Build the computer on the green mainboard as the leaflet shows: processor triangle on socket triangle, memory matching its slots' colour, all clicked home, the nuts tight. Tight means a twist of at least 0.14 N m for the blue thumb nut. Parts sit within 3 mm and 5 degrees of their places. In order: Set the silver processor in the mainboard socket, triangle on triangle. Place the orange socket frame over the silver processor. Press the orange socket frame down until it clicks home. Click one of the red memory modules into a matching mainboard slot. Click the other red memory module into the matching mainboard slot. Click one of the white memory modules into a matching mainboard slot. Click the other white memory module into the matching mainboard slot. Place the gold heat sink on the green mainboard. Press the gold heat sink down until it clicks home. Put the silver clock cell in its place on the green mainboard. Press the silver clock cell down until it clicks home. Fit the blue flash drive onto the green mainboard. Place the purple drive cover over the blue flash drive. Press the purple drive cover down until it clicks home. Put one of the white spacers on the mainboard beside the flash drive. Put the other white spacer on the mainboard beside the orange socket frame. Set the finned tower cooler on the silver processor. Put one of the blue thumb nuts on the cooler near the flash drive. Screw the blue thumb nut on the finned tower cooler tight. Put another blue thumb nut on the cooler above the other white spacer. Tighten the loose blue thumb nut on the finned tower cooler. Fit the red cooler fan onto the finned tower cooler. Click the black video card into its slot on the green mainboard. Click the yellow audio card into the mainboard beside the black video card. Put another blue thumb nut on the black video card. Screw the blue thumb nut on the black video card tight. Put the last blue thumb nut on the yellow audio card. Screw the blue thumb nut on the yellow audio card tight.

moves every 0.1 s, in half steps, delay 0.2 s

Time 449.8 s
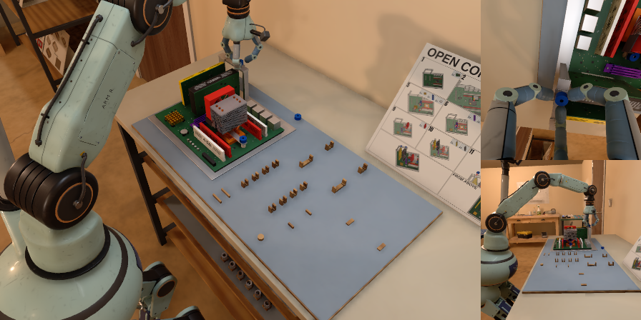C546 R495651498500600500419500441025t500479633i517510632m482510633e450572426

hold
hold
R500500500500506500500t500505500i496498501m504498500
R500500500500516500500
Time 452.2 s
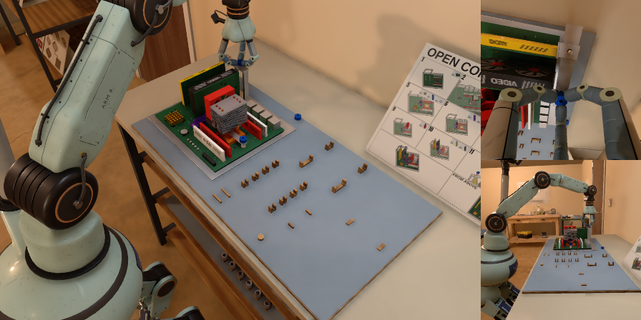C546 R495651498500600499600500498014t500485631i514506632m487508631e449572426

R501498502502616499500
R501498502500620500500t500509494i486494490m512492491
R501498502500618500500
R501498502500618500500
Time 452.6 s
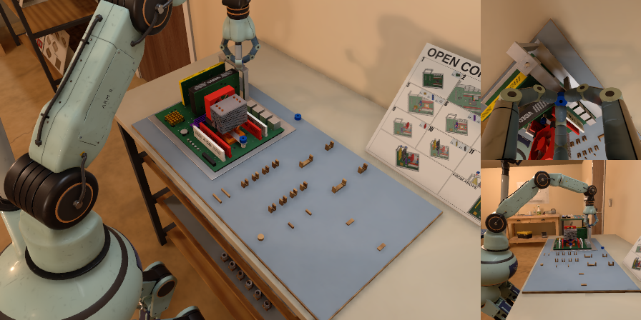C546 R495651498500600500561500421014t500486631i514507632m487508631e449572426

R500498500500618500500
R500498500500610500500
R500498500500568500500
hold
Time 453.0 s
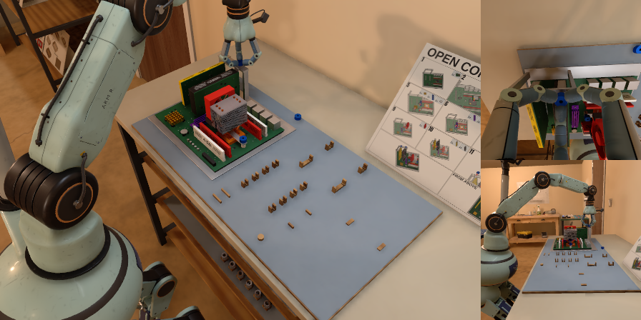C546 R495651498500600500478500402014t500486631i513507632m486508632e449572426

Rt500506495i489495492m510494493
R500498500500500500500t500505497i491497494m508495495
Rt500503498i493497496m506496497
R500498500500498500500t500501499i498499499m502499499
R500498500500492500500t500499500i501500500m499500500
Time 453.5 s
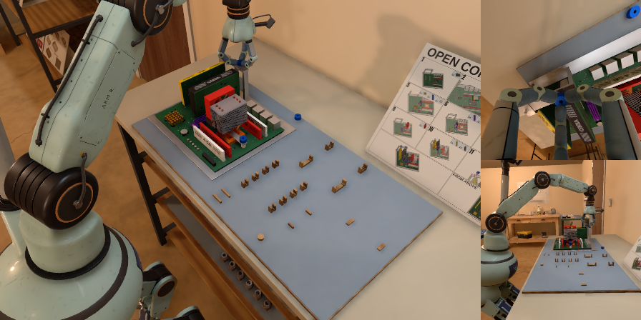C546 R495651498500600500469500405014t500485631i513507632m486508632e450572426

R500498500500474500500t500497500i503502500m498501500
R500500500500454500500t500496500m497502500
R500502500500426500500i502502500
R500502500500400500500
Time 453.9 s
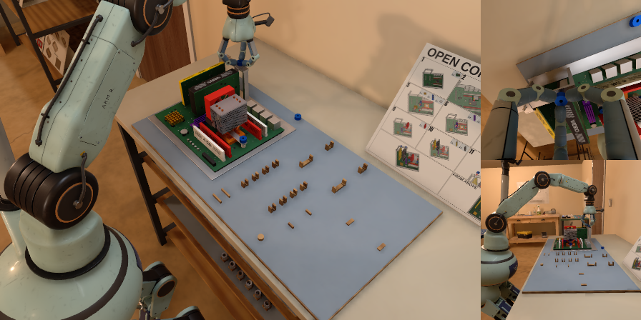C546 R495651498500600500496500400021t500482632i516509632m484509632e450572426

R500500500500392500500t500499500i501501500
R500500500502388499500t500499501i501501500
R500500500502386499500
R500500500500388500500t500499501
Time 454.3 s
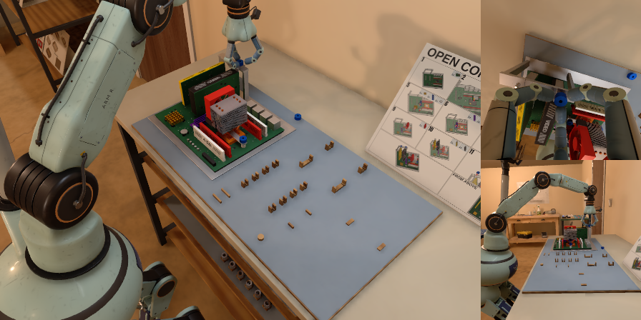C546 R495651498500600500570500429024t500480632i517510632m483510632e450572426

R500500500500388500500
R500500500500390500500
R500500500499388498500
R500500500502388499500
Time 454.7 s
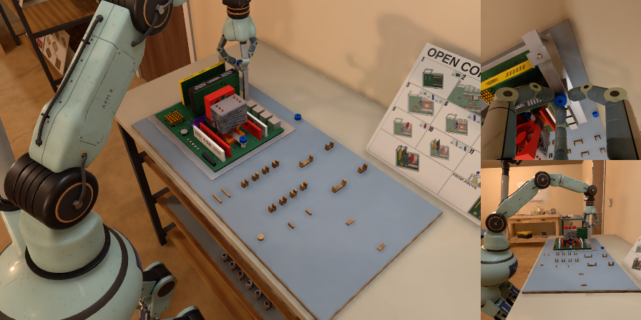C546 R495651498499600500600501496024t500480633i518510632m483510632e450572426

R500500500500388500500
R500500500500388500500
R500500500500390500500
R500500500500388500500
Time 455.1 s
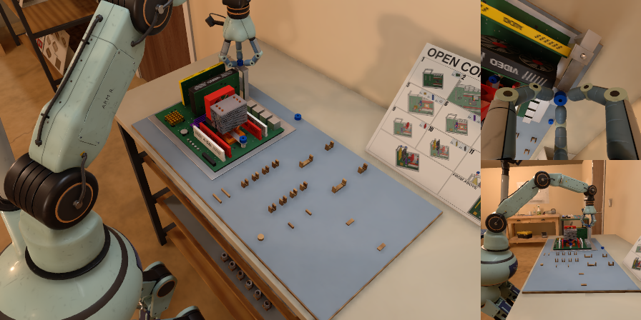C546 R495651498500600500569500572024t500480633i518510632m483510632e450572426

R500500500500390500500
R500500500500386500500
R500500500501388497500
R500500500501388497500
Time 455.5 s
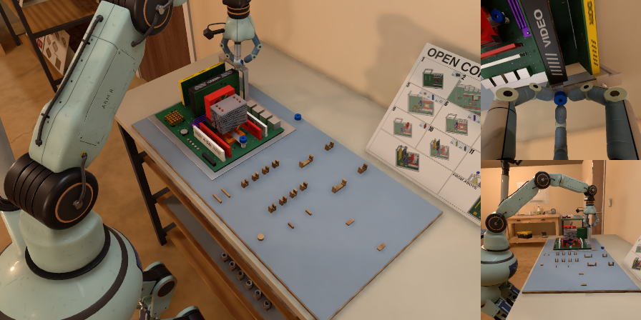C546 R495651498499600500491500600024t500480633i518510632m483510632e450572426

R500500500500390500500
R500500500500388500500
R500500500500388500500
R500500500499388498500
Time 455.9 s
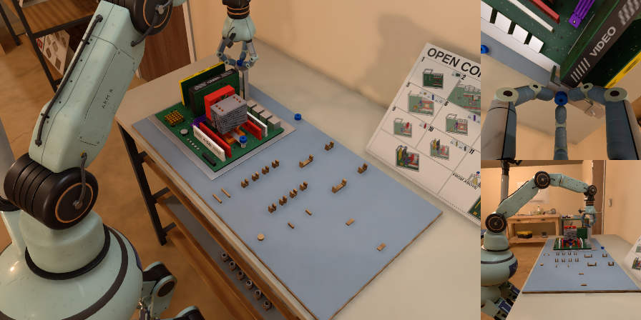C546 R495651498500600500414500550024t500480633i518510632m483510632e450572426

R500500500499386498500
R500500500500388500500
R500500500500388500500
R500500500502394499500
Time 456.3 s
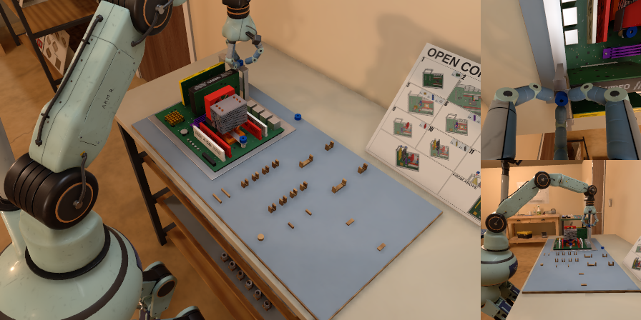C546 R495651498500600500402500478024t500480633i518510632m483510632e450572426

R498500501502436499500
R500500500500480500500
hold
R500500500500500500500
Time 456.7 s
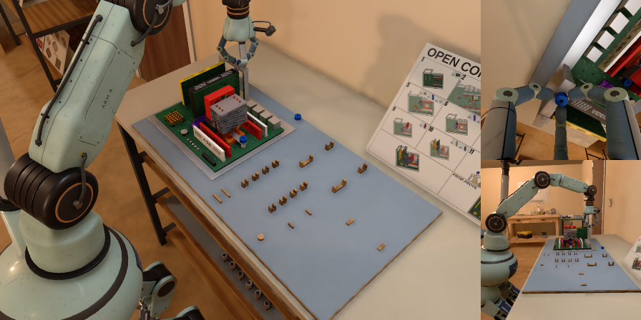C546 R495651498500600500425500433024t500480633i518510632m483510632e449572426

hold
R500500500500502500500t500505500i496498500m504498500
R500500500500506500500
R500500500500516500500t500505500i496498500m504498500
R500500500500544500500t500501499i499499499m502499499
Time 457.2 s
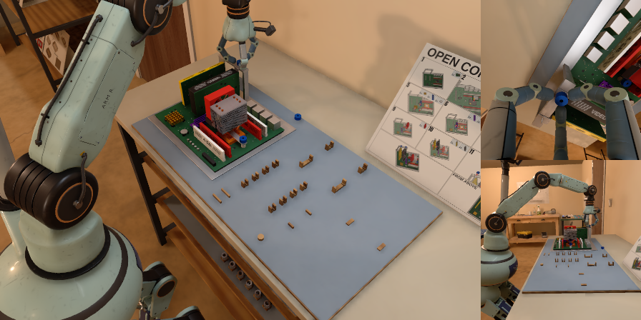C546 R495651498500600500424500435019t500483633i515509632m485509633e449572426

R500500500500574500500t500504496i493496495m507496495
R500500500500598500500t500509493i487493490m512492490
R500500500500612500500t500510493i485492489m514491489
R501498502501616502500i485493490
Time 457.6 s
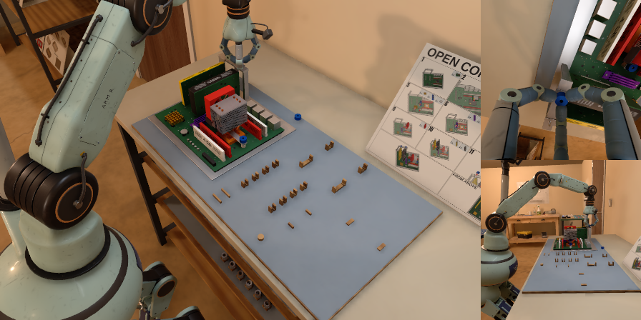C546 R495651498500600500404500470015t500485631i514507632m487508632e449572426

R501498502501618502500
R501498502500618500500
R501498502498620501500i485494489
R501498502501620502500
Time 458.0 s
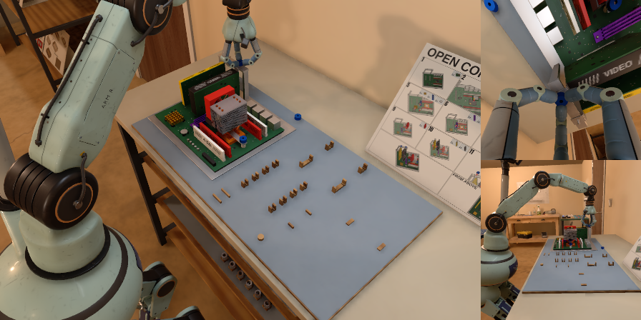C546 R495651498500600500416500554014t500485631i514507632m487508632e449572425

R501498502500618500500
R501498502500616500500
R501498502500618500500
R501498502501620502500
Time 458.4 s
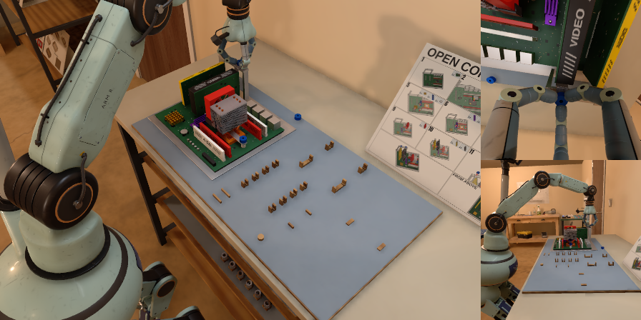C546 R495651498500600500490500600014t500485631i514507632m487508632e449572426

R501498502501618502500t500508495i485495490m512491490
R501498502500618500500
R501498502500616500500
R503498501501618502500
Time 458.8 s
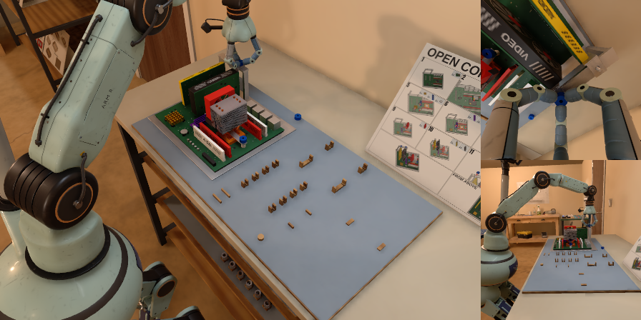C546 R495651498500600500572500570014t500485631i514507632m487507632e449572426

R503498501501620502500
R502498499500618500500
R500498500500616500500i488495491m513493490
R500498500500616500500t500508495
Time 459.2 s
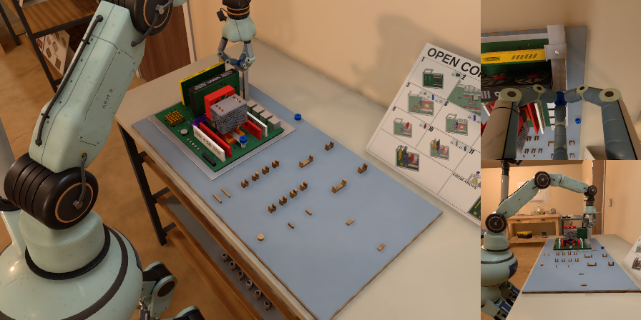C546 R495651498499600500599501486014t500485631i513507632m486507632e450572426

R500498500500616500500
R500498500500618500500
R500498500500618500500
R500498500500616500500
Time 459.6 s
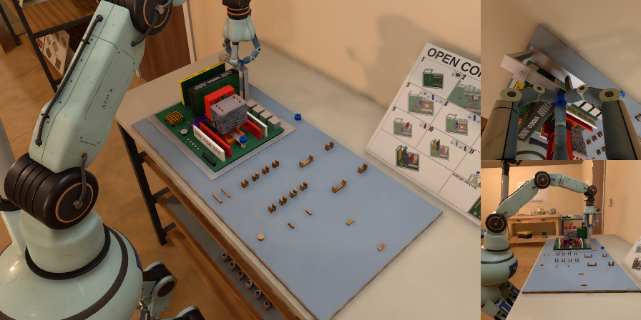C546 R495651498500600500552500414014t500485631i513507632m486507632e449572426

R500498500500610500500
R500498500500570500500
hold
Rt500506497i490497493m511494492
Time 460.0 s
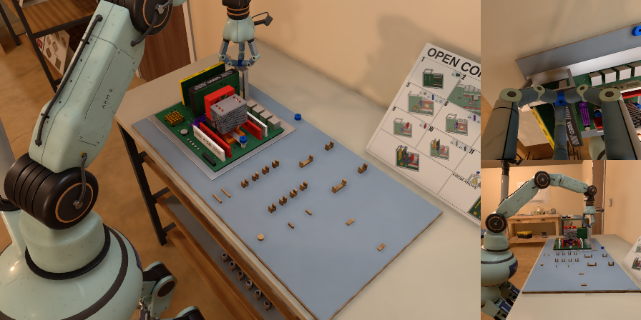C546 R495651498500600500470500405014t500485631i513507632m486507632e449572426

Rt500504498i492498494m509496494
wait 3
R498496501
hold
hold
R500496500500498500500t500503498i493497495m507496495
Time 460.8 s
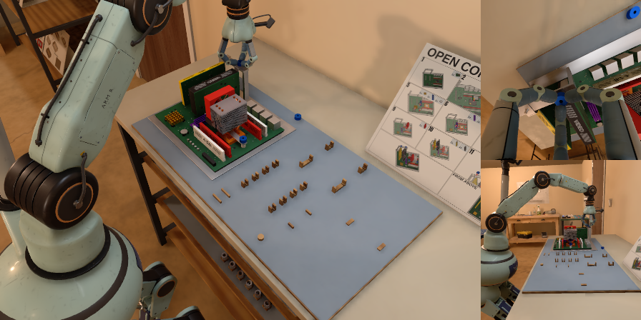C546 R495651498500600500469500405014t500485632i513508632m487508632e449572426

R500496500500492500500t500501499i497499498m502498498
R500498500500474500500t500499500i501501500m499500500
R500498500500454500500t500497500i503502500m498502500
R500500500500426500500t500496500i504502500m497502500
R500502500500400500500i503501500
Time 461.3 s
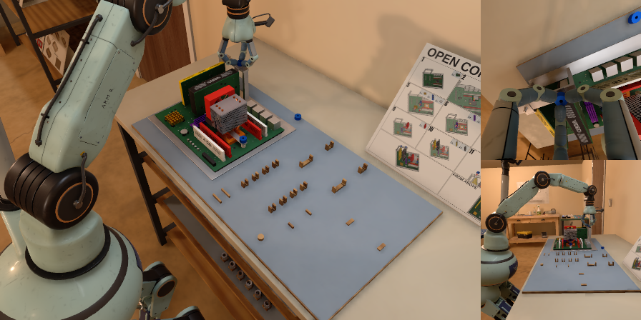C546 R495651498500600500482500402017t500484632i514509632m485508632e449572426

R500502500500390500500i501500500m499501500
R500500500500388500500t500499500i501500500
R500500500500388500500m500501500
R500500500500388500500t500499501i501500501m499501500
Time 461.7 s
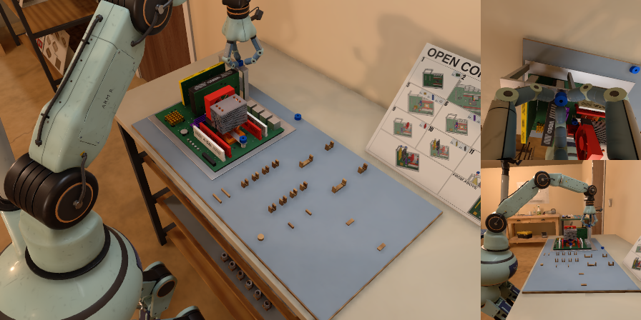C546 R495651498500600500554500416023t500481632i517510632m483509632e449572426

R500500500500388500500
R500500500500388500500
R500500500502390499500
R500500500502388499500
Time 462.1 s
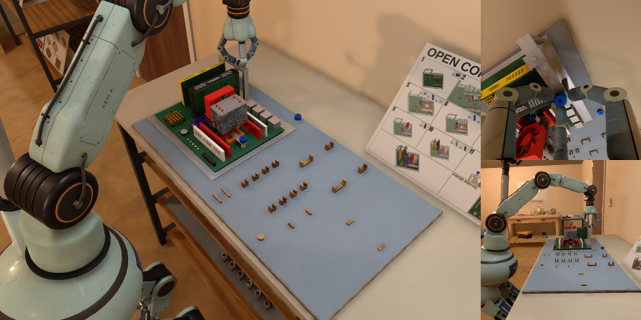C546 R495651498499600500599501485025t500480633i518510633m482510632e450572426

R499500498499390498500
R500500500499388498500
R500500500500388500500
R500500500500386500500
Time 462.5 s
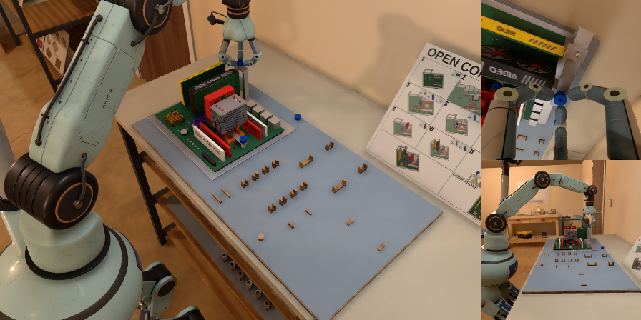C546 R495651498500600500569500572025t500480633i518510633m482510632e449572426

R500500500500388500500
R500500500500388500500
R500500500500388500500
R500500500499388498500
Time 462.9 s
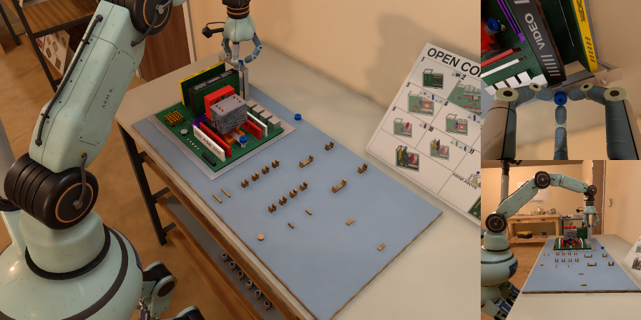C546 R495651498500600500502500600025t500480633i518510633m482510632e450572426

R500500500501388497500
R500500500500390500500
R500500500500390500500
R500500500500388500500
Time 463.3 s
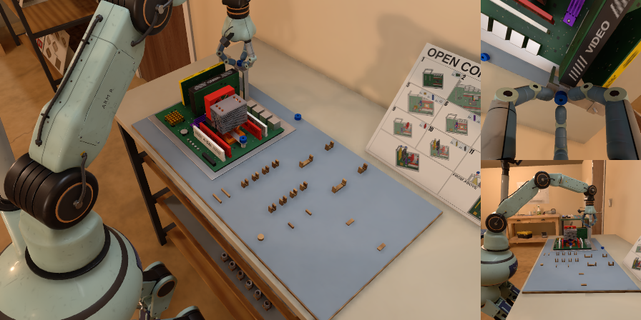C546 R495651498500600500419500559025t500480633i518510633m482510632e449572426

R500500500500386500500
R500500500502386499500
R500500500502388499500
R500500500499396498500
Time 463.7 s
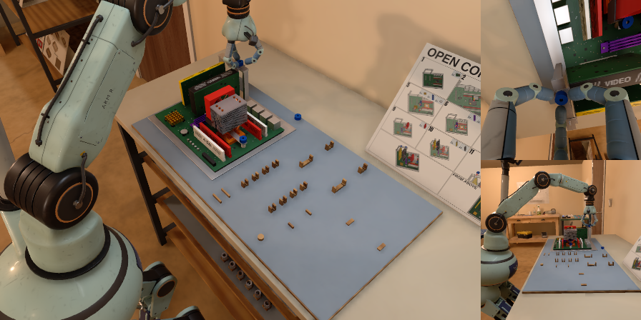C546 R495651498499600500402499478025t500480633i518510633m482510632e450572426

R500500500499434498500
hold
hold
hold
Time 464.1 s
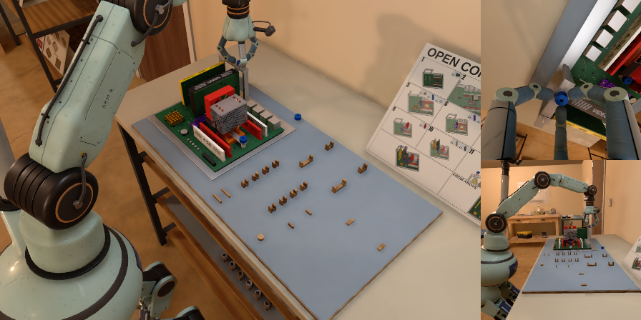C546 R495651498500600500425500434025t500480633i518510633m482510632e449572426

R500500500500506500500t500505500i495498500m504498500
R500500500500516500500
R500500500500544500500t500505500i495498500m504498500
R500500500501574502500t500500499i498499499m501499499
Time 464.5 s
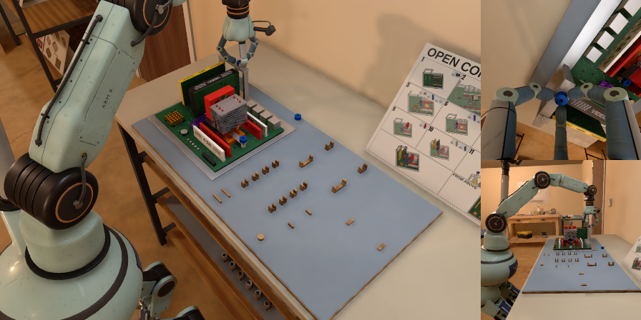C546 R495651498500600500423500436021t500482633i516509633m483510632e449572426

R500500500501598502500t500503497i494496495m505497496
R498500501500612500500t500508494i488494491m511493492
R499500503500618500500t500510493i484492488m514491489
R501498502500618500500m513492490
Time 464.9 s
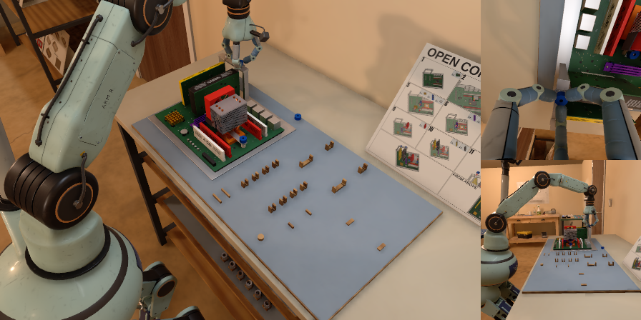C546 R495651498500600500400500502014t500485631i514506632m487508631e449572425

R501498502498616501500
R501498502499618503500
R501498502501618502500
R501498502500618500500
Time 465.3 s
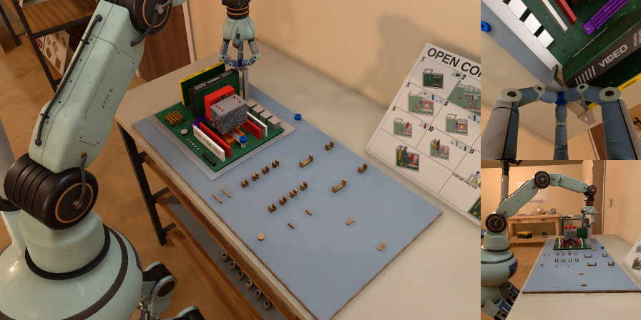C546 R495651498500600500431500572014t500485631i514506632m487508631e450572426

R501498502500618500500
R501498502500618500500
R501498502500618500500
R501498502500618500500
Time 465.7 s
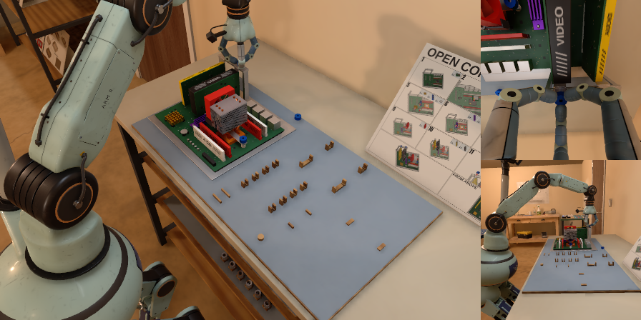C546 R495651498500600500524500597014t500485631i514506632m487508631e449572426

R501498502501620502500
R501498502501620502500
R501498502500616500500
R501498502500616500500
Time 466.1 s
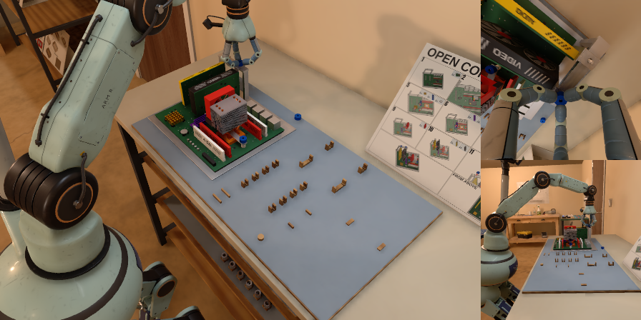C546 R495651498500600500586500551014t500485631i514506632m487507631e450572426

R500498500500616500500i485494489
R500498500500618500500
R500498500500620500500t500509494i486494489m513494491
R500498500500618500500
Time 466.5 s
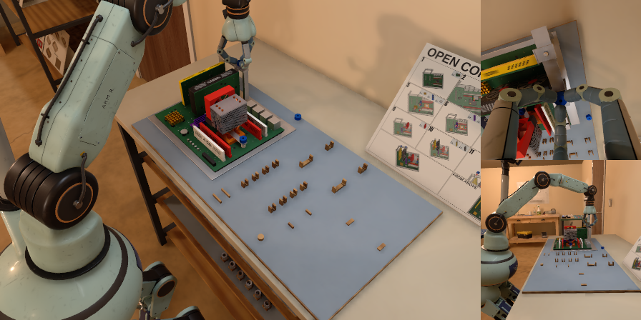C546 R495651498500600500594500465014t500485631i513506632m486507631e449572426

R500498500500618500500
R500498500500616500500
R500498500500618500500t500508495i487494490m512494491
R500498500500608500500
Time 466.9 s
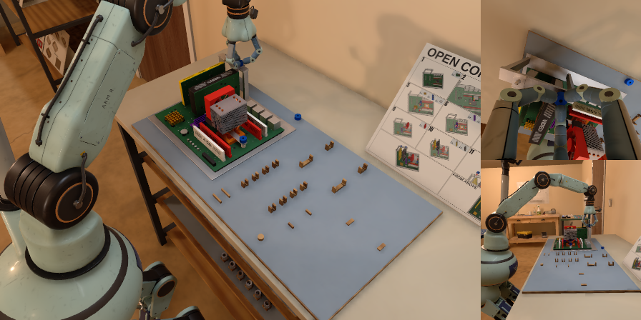C546 R495651498500600500520500402014t500485631i513507632m486508631e450572426

R498498501500570500500
Rt500507495
hold
R498498501500500500500i488494491m511494492
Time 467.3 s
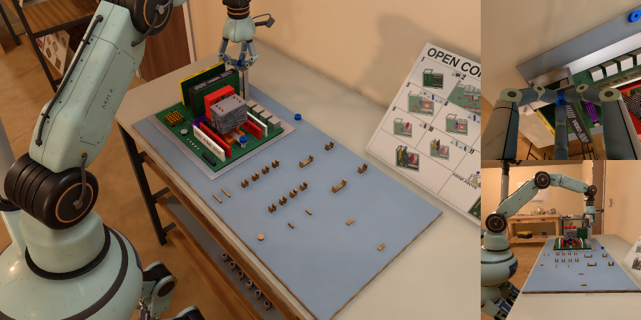C546 R495651498500600500469500405014t500486631i513507632m486508631e450572426

hold
Rt500505496i491496493m509496494
R498498501500496500500t500502499i497499498m503498498
R498498501500490500500t500499500i501501500m499500500
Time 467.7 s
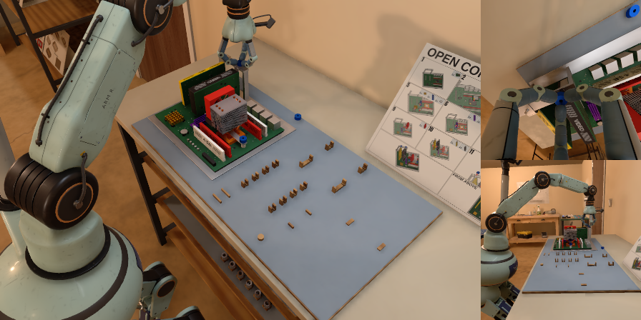C546 R495651498500600500468500405014t500485631i513507632m487508631e450572426

R500500500500474500500t500496500i503502500m497502500
R500500500500454500500t500495500i503502500m496502500
R500502500500424500500
R500502500502400499500i502501500m499501500
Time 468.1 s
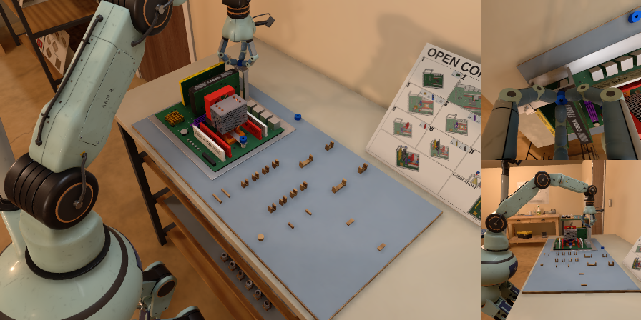C546 R495651498500600500482500402018t500483631i516508632m485509631e450572426

R500500500502390499500t500499501i501501500m499500501
R500500500499390498500t500499501i501501500m500500501
R500500500499388498500
R500500500500386500500
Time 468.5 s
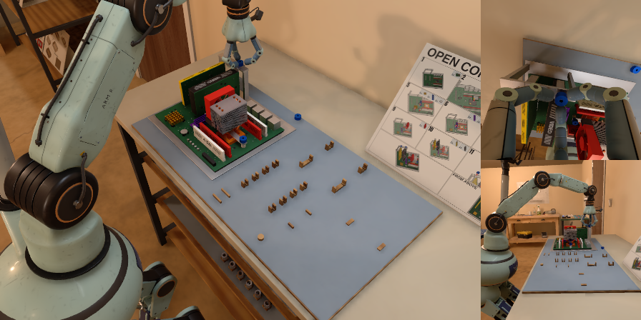C546 R495651498500600500562500422024t500480632i518510633m482510632e449572426

R500500500500388500500
R500500500500390500500m500501500
R500500500500388500500
R500500500500390500500
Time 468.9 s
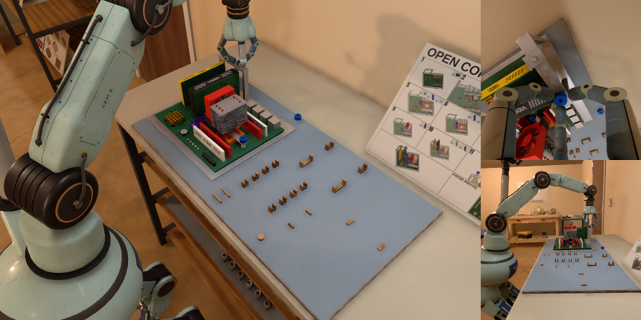C546 R495651498500600500599500485025t500480632i518510633m483510633e449572426

R500500500500390500500m499500500
R500500500500386500500
R500500500500388500500
R500500500500388500500
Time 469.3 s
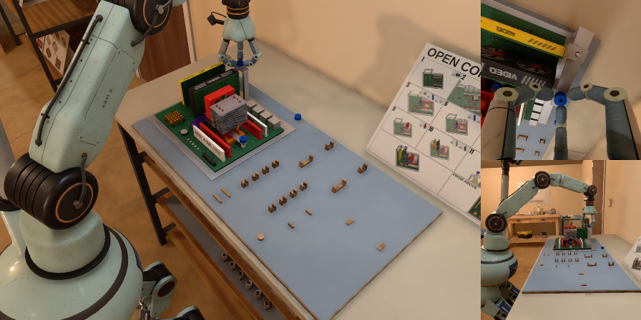C546 R495651498500600500569500572025t500479632i518510633m482511633e449572426

R500500500500388500500
R500500500500388500500
R500500500502386499500
R500500500501388497500
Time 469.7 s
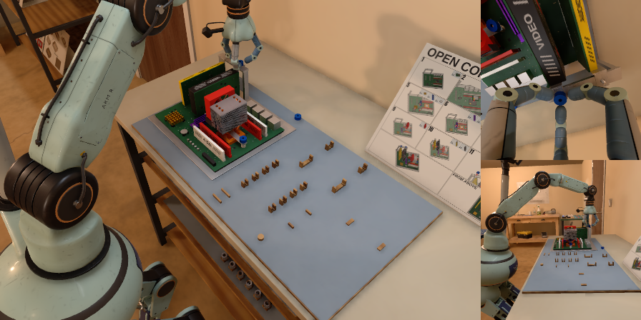C546 R495651498499600500491500600025t500479632i518510633m482510633e450572426

R500500500499390498500
R500500500500390500500
R500500500500386500500
R500500500500388500500
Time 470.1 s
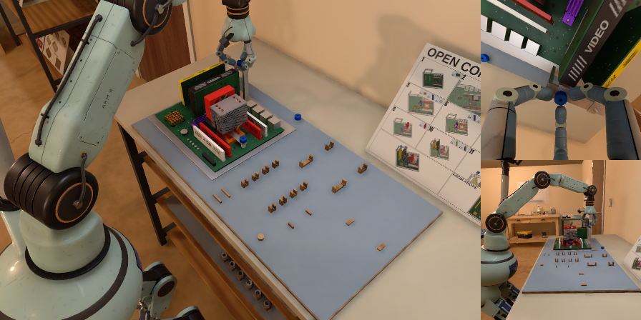C546 R495651498500600500426500567025t500479632i518510633m482510633e450572426

R500500500500388500500
R500500500501390497500
R500500500501390497500
R500500500500396500500
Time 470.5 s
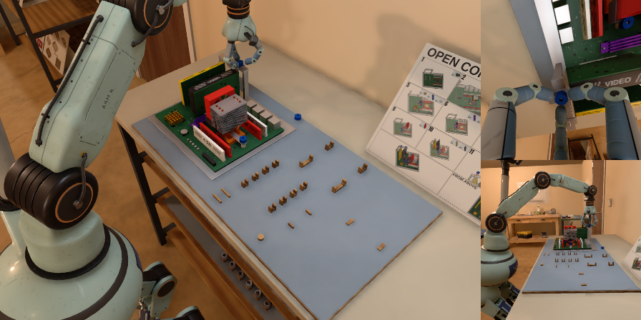C546 R495651498500600500402500478025t500479632i518510633m482510633e449572426

R500500500500434500500
hold
hold
hold
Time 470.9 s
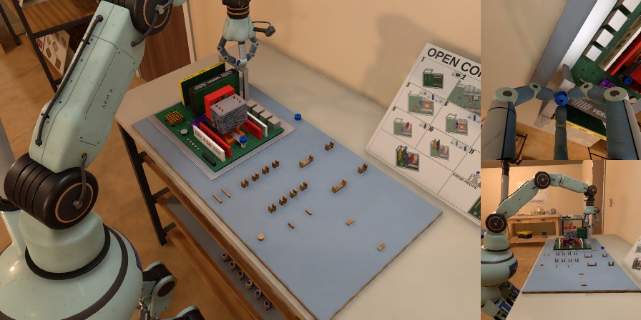C546 R495651498500600500425500434025t500479632i518510633m482510633e449572426

R500500500500506500500t500505500i495498500m504498500
R500500500500516500500
R500500500500544500500m504498500
R500500500500574500500t500504500i496498500m504497500
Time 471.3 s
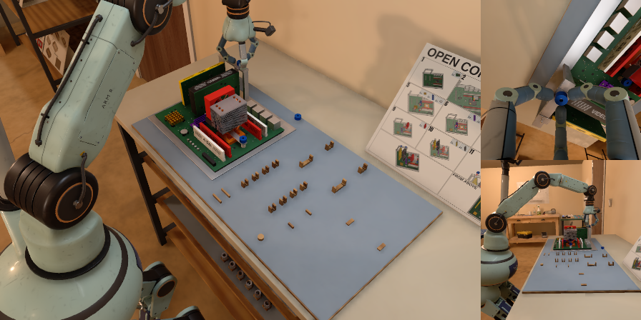C546 R495651498500600500422500438019t500483632i515509633m484509633e449572426

R500500500501598502500t500503497i494497495m505497496
R501500502501612502500t500507494i487493490m512493491
R501500502498618501500t500512490i481490483m517490484
R501500502498618501500t500511492i482491485m516490486
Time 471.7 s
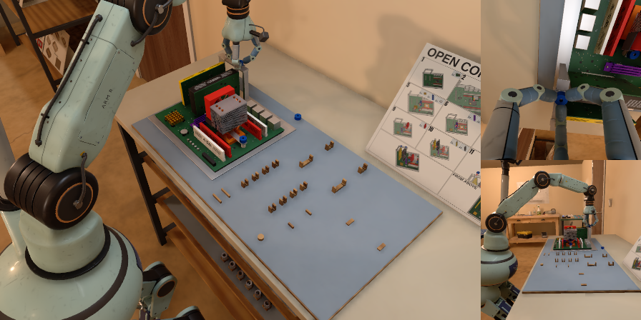C546 R495651498500600500400500491015t500485632i514507633m487508632e450572425

R501498502500616500500
R500498500500620500500m515490487
R501498502500620500500i481492485
R501498502500616500500
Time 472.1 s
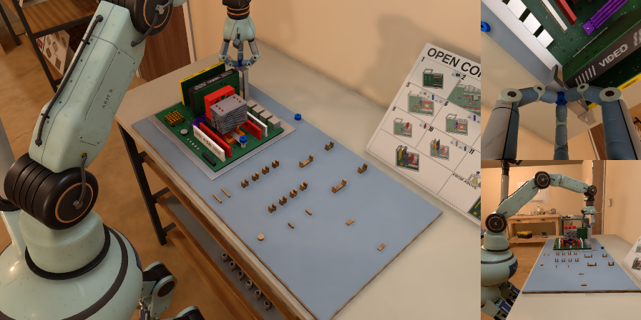C546 R495651498500600500440500580014t500485631i514507632m487508631e449572426

R501498502501616502500
R501498502501618502500
R501498502500618500500
R501498502500616500500
